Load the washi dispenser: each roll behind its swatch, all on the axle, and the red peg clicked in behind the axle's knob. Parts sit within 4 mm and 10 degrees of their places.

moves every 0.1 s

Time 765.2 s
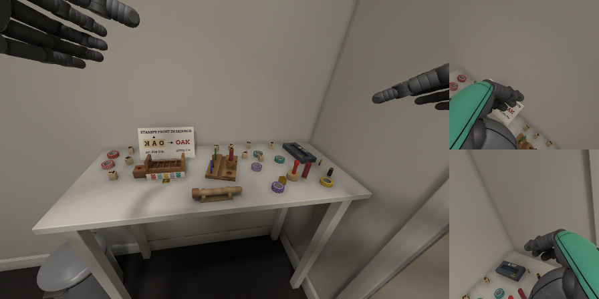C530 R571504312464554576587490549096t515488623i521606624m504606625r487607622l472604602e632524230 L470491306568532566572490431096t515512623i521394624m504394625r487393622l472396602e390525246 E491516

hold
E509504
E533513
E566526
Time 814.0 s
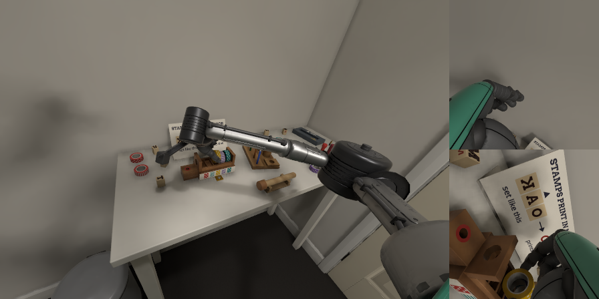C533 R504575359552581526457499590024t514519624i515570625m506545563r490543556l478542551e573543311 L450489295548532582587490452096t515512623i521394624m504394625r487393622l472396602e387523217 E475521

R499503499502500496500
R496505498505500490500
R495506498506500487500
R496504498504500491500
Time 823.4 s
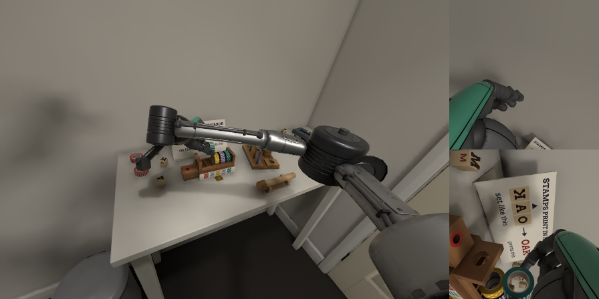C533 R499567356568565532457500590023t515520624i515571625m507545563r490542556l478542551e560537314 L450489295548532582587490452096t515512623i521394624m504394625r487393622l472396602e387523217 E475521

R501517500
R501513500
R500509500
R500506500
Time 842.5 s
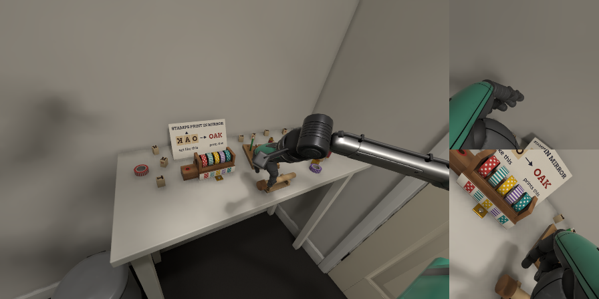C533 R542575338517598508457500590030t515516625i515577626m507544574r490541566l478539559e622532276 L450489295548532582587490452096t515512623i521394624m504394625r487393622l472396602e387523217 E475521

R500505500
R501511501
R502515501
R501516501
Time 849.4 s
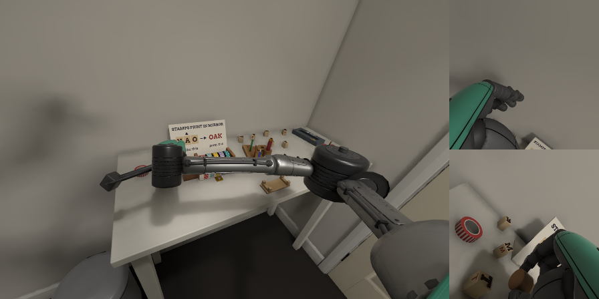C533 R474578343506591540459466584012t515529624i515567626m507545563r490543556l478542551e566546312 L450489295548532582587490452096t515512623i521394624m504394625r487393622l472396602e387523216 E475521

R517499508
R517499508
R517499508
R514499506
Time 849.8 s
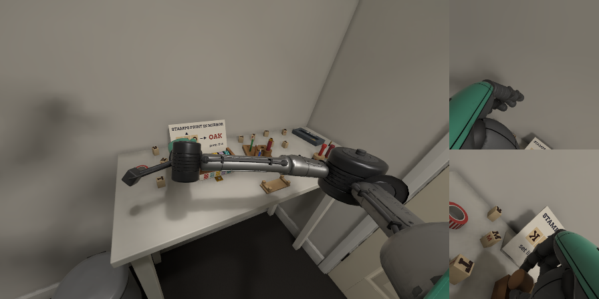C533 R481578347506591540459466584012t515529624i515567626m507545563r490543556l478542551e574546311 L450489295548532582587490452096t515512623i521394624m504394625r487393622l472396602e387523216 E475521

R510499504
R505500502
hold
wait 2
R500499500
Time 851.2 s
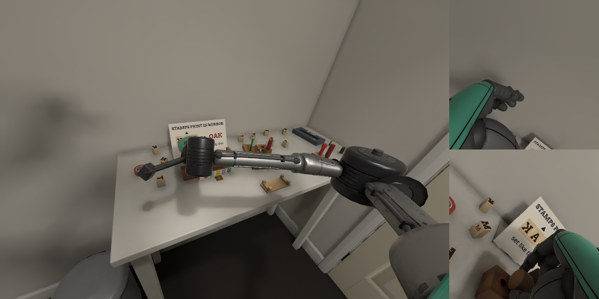C533 R487578350506592539459466585012t515529624i515567626m507545563r490543556l478542551e580544309 L450489295548532582587490452096t515512623i521394624m504394625r487393622l472396602e387523217 E475521

R505499502
R505499502
R504499502
R500499500
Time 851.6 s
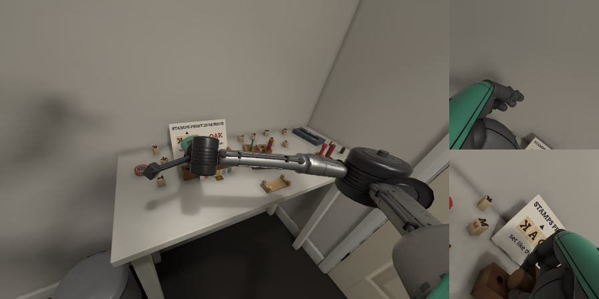C533 R488578350506592539458466585012t516529624i515567626m507545563r490543556l478542551e582544309 L450489295548532582587490452096t515512623i521394624m504394625r487393622l472396602e388523217 E475521

hold
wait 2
R501500500
hold
Rt503535484i508457477
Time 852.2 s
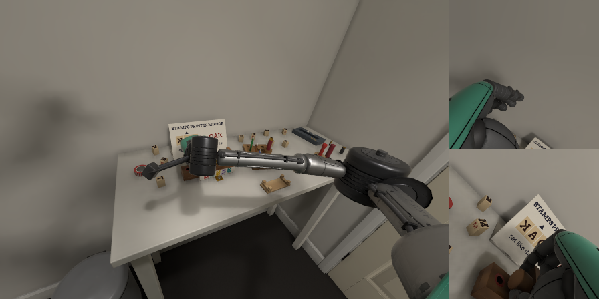C533 R488578350506592539459466585012t516529624i515567626m507545563r490543556l478542551e581544309 L450489295548532582587490452096t515512623i521394624m504394625r487393622l472396602e387523217 E475521

R501500500500500501500t501516495i503480494
Rt500499500i500501500
R501500500500500501500
Rt500499500i500502500
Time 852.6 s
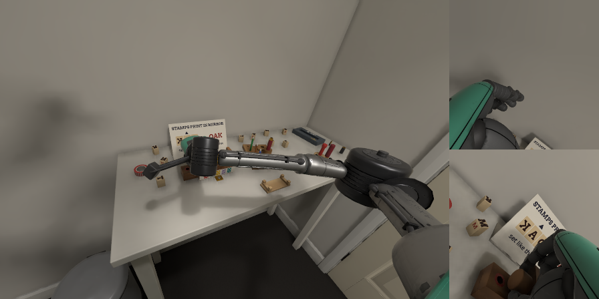C533 R488578350505592539459466585015t516527624i515568626m507545563r490543556l478542551e582544309 L450489295548532582587490452096t515512623i521394624m504394625r487393622l472396602e387523217 E475521

Rt500499500i500502500
R500499500500500499500t500496500i500504500m500500501
Rt499489500i500509500m500499505r500498503l500499501
R499497500m500498507r500498506l501498505
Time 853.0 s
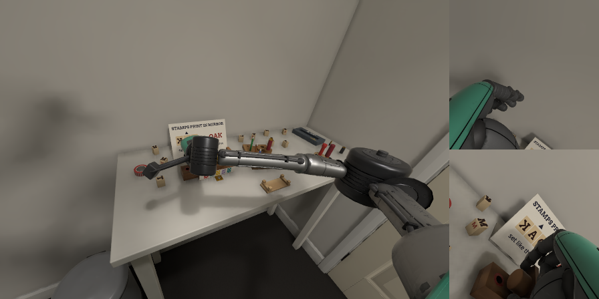C533 R488578350506592539459466585024t516520624i515575626m507544566r490541557l478541552e581544309 L450489295548532582587490452096t515512623i521394624m504394625r487393622l472396602e387523217 E475521

R500492500t499493500i500504499m499498508r500499505l500499504
R502485499m499500506r500500503l501498504
R509482497499501500500r500500502l501498503
R517481496m500501502r500500502l501499503
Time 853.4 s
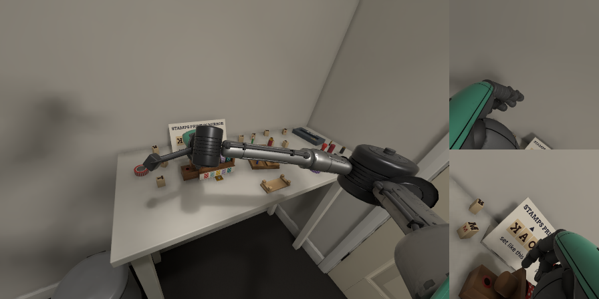C533 R491571349506592539460467585030t515516624i515577625m506544573r490541562l479538557e583542309 L450489295548532582587490452096t515512623i521394624m504394625r487393622l472396602e387523217 E475521

R527484495498501501500r500500502
R535488495497502501500m500500501r500500502
R542492497496503501500r500500502l500500501
R548492499495503501500l500500501
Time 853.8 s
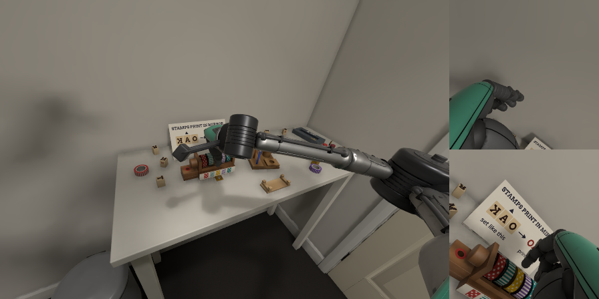C533 R504567348505593535462469587030t515516624i515577625m506544574r490541565l479539558e596539303 L450489295548532582587490452096t515512623i521394624m504394625r487393622l472396602e387523217 E475521

R554492503495503501500r500500502
R558492506495503501500
R561493509494503501500
R563493512494504501500
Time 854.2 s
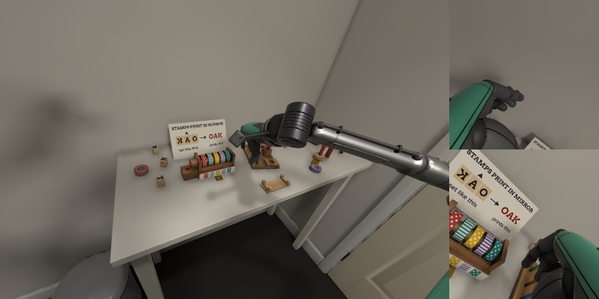C533 R532564350505596526468477592030t515516624i515577625m506544574r490541566l479539559e615535286 L450489295548532582587490452096t515512623i521394624m504394625r487393622l472396602e387523217 E475521

R563494516494504502500
R562495518494504502500
R561496519495504501500e516495469
R560496521495503501500
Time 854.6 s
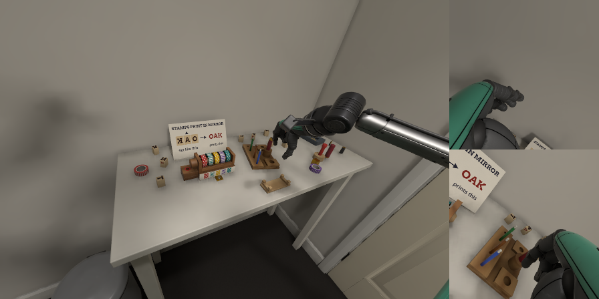C533 R556562357504598519473483595030t515516624i515577625m506544574r490541566l479539559e625530269 L450489295548532582587490452096t515512623i521394624m504394625r487393622l472396602e387523217 E475521

R558497523495503501500
R557499524495504501500
R556500526495504501500
R556500528496503501500
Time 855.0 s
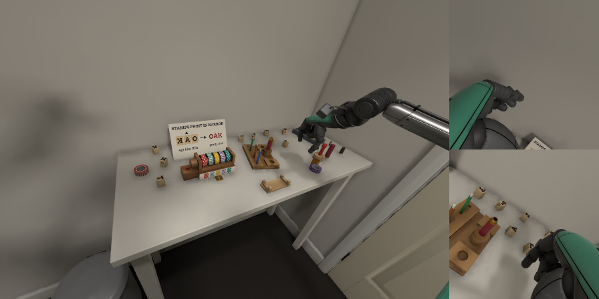C533 R584561369502599510478491597030t515516624i515577625m506544574r490541566l479539559e626529265 L450489295548532582587490452096t515512623i521394624m504394625r487393622l472396602e387523217 E475521

R553500529496503501500
R550501529496503500500
R544502528496503500500
R538502528497502500500
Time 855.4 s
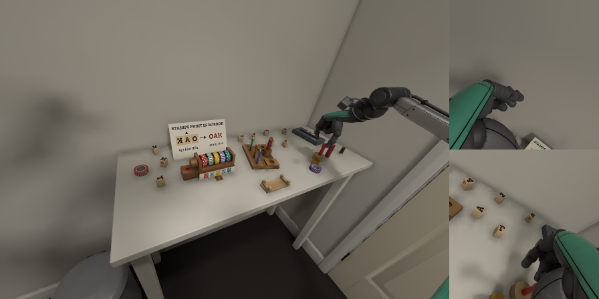C533 R603562379501600504482496598030t515516624i515577625m506544574r490541566l479539559e623531273 L450489295548532582587490452096t515512623i521394624m504394625r487393622l472396602e387523217 E475521

R533503526498502500500
R529503525498502500500
R522502519
R513501513499501499500
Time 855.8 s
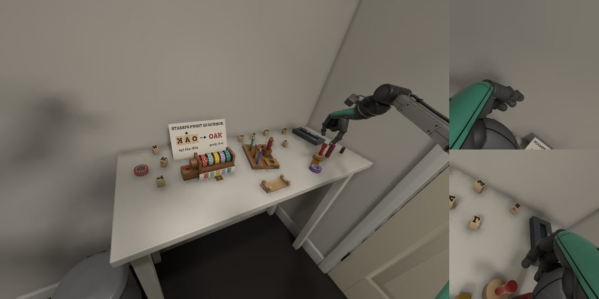C533 R615563389499600500484500599030t515516624i515577625m506544574r490541566l479539559e616533284 L450489295548532582587490452096t515512623i521394624m504394625r487393622l472396602e387523217 E475521

R507500507
hold
hold
hold
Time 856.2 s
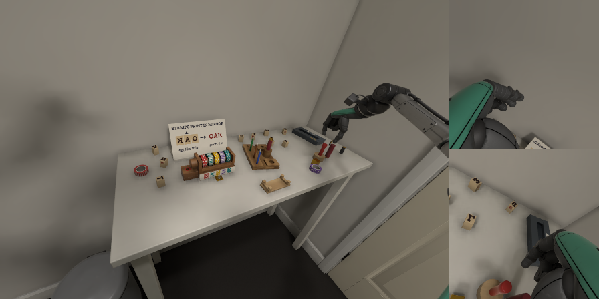C533 R617563391500600500484500599030t515516624i515577625m506544574r490541566l479539559e614533287 L450489295548532582587490452096t515512623i521394624m504394625r487393622l472396602e387523217 E475521

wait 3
R499500500
hold
hold
R499505499t500502500i500499500
R499511499t500505500i500496500
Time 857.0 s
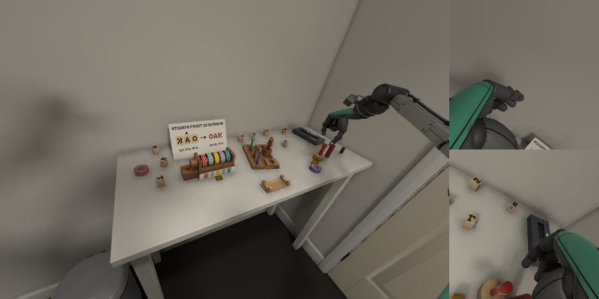C533 R617564391500600500484500599029t515516624i515577625m506544574r490541566l479539559e615533286 L450489295548532582587490452096t515512623i521394624m504394625r487393622l472396602e387523217 E475521

R500515499
R500517499t500504500i500496500
R500514499t501510499i501491499m500500499r500500499
R500510499t500501500i500499500m500500501
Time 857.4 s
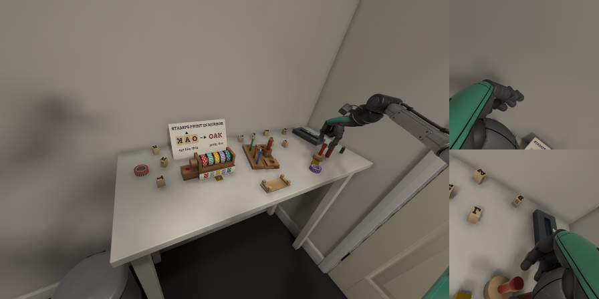C533 R617571391501600500485500599021t515522624i516572625m506544574r490541566l479539559e616534285 L450489295548532582587490452096t515512623i521394624m504394625r487393622l472396602e387523217 E475521

Rt501510498i501490498m500500499
R500501500t499497501i499503501m500500501
hold
Rr500500501
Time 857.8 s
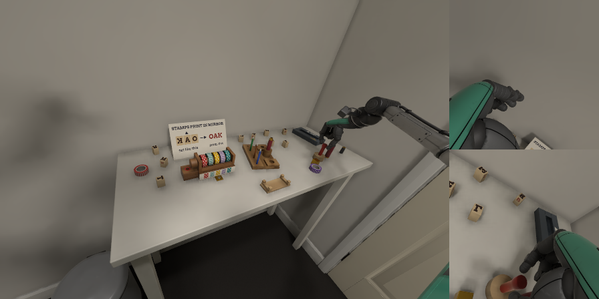C533 R617572391500600500485500599017t515524624i515570625m506544574r490541566l479539559e616534284 L450489295548532582587490452096t515512623i521394624m504394625r487393622l472396602e387523217 E475521

Rt500502500i500498500
Rt500506500i500495500
Rt500507500i500495500
Rt500505500i500495500
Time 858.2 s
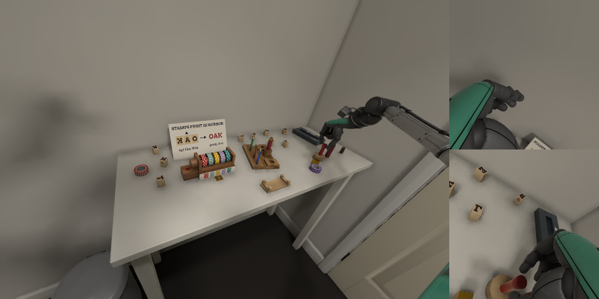C533 R617572391500600500485500599013t515528625i515568626m506544574r490541566l479539559e616534284 L450489295548532582587490452096t515512623i521394624m504394625r487393622l472396602e387523217 E475521

Rt500505500i500495500
Rt500504500i500495500
Rt500505500i500495500
Rt500505500i500494500
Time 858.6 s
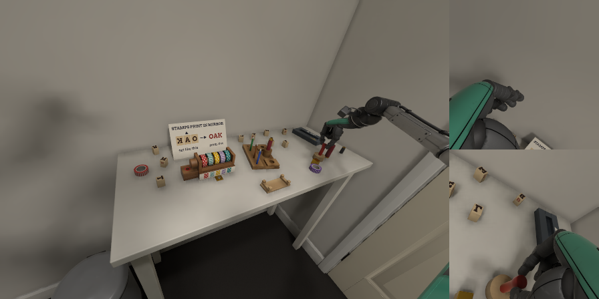C533 R617572391500600500485500599006t515532625i515563626m506544574r490541566l479539559e616534284 L450489295548532582587490452096t515512623i521394624m504394625r487393622l472396602e387523217 E475521

Rt500504498i500495498r500500499
Rt501513495i502486495m500500497r500500497l500501498
Rt502522491i504479491l501500497
Rt503524491i504478491m500500497r500500497l501501497
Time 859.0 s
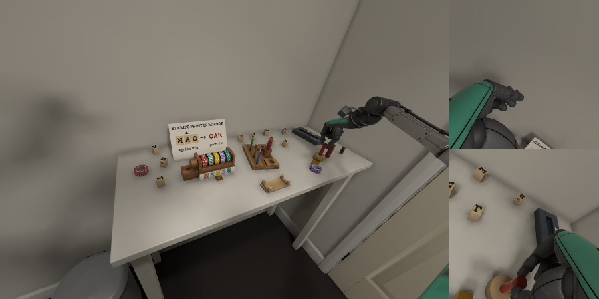C533 R617572391500600500485500599004t515534624i516560625m506544572r490541564l478539557e616534284 L450489295548532582587490452096t515512623i521394624m504394625r487393622l472396602e387523217 E475521

Ri504478491m500500497r500500497l501501498
R500497500m500500497r500500497l501501498
R500495500m500500497r500500497l500500498
R499492500m500500497r500500497l500500498
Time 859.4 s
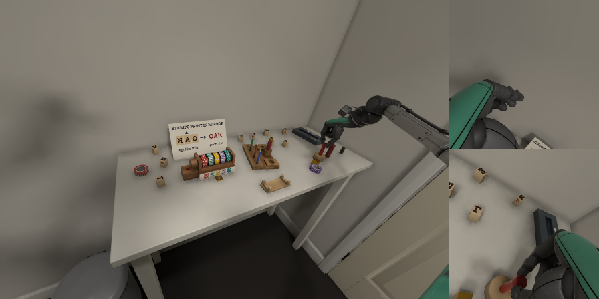C533 R617571391500600500485500599003t515534624i516560625m506544569r490541561l479540555e616534285 L450489295548532582587490452096t515512623i521394624m504394625r487393622l472396602e387523217 E475521

R500490500
R500487499m500500497r500501497l500501498
R500485499
R500482500m500500497r500501498l500501498
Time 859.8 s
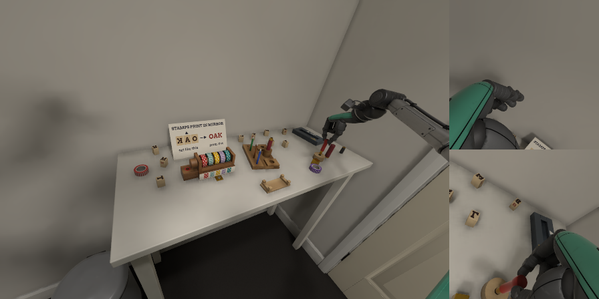C533 R616566391500600500485500599003t515534624i516560625m506544566r490541558l479541552e615533285 L450489295548532582587490452096t515512623i521394624m504394625r487393622l472396602e387523217 E475521

R499481499
R494480494m500501498r500501499l500501499
R487481489500499500500
R481480483500498500500
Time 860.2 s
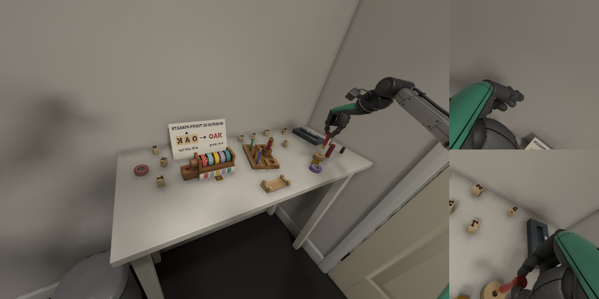C533 R614558388500600500484500599004t515534624i516560625m506545564r490542557l478542551e616532284 L450489295548532582587490452096t515512623i521394624m504394625r487393622l472396602e387523217 E475521

R476481478500497500500
R472482476500497501500
R468482475500496501500
R463483473499495500500
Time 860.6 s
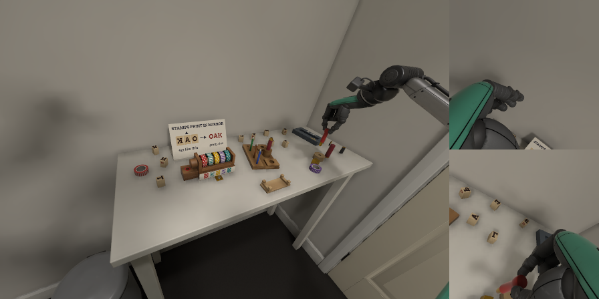C533 R604551380500600501480499598004t515534624i516560625m506545563r490542556l478542551e621531277 L450489295548532582587490452096t515512623i521394624m504394625r487393622l472396602e387523217 E475521

R458484472499495500500
R452485471499495501500
R447486470500494501500
R443488470500494501500
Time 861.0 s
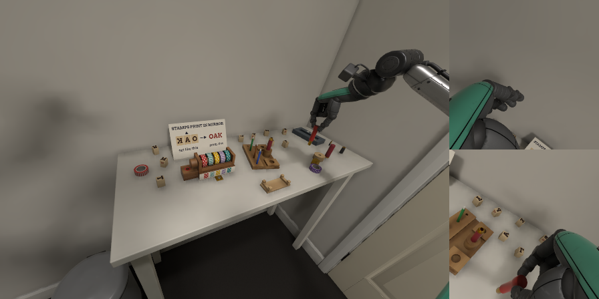C533 R585544368501600501473500596004t515534624i516560625m506545563r490542556l478542551e623529274 L450489295548532582587490452096t515512623i521394624m504394625r487393622l472396602e387523217 E475521

R440490471499493501500
R438493473499493500500
R437496475499493500500
R436499476499493501500e485499523 Le499500500
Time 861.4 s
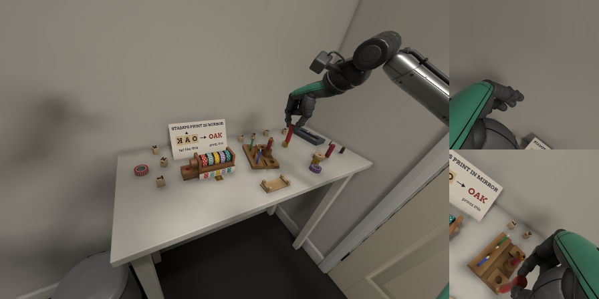C533 R555541354501600501463500593004t515534624i516560625m506545563r490542556l478542551e619530280 L450489295548532582587490452096t515512623i521394624m504394625r487393622l472396602e387523217 E475521

R436501478500493501500e482496526
R437503480500493500500e477497529
R437508482499493500500e473500531
R437510485500493501500e469501531
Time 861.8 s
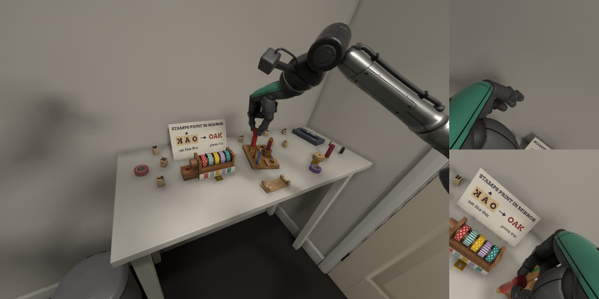C533 R527542346501600500453500588004t515534624i516560625m506545563r490542556l478542551e609529292 L450489295548532582587490452096t515512623i521394624m504394625r487393622l472396602e387523217 E475521

R438513487500493501500e465500530
R441516490500493500500
R444517493500494500500
R450519497500495501500
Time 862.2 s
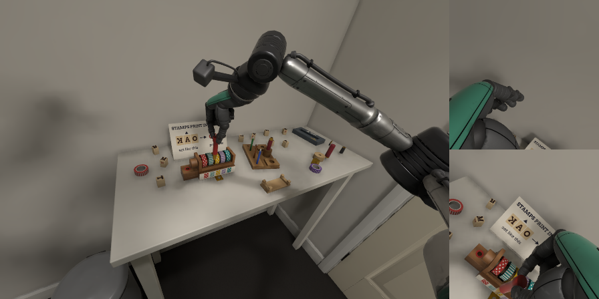C533 R501549341501600500445500583004t515534624i516560625m506545563r490542556l478542551e593530304 L450489295548532582587490452096t515512623i521394624m504394625r487393622l472396602e387523217 E475521

R457520500500495501500
R464521503500496501500
R469521505501497501500
R479519510501498500500
